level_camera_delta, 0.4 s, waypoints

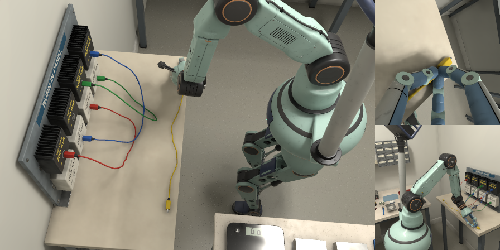R 18 1131 900, -11 65 75, 81 -38 44, 1, tips 0 -7 146, 8 5 147, -7 6 148. Base. Camera 1147, 3 86 50, 100 -4 0

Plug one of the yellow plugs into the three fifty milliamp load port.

R485440475502479501499t500509496i489493494m512492492 B500500500
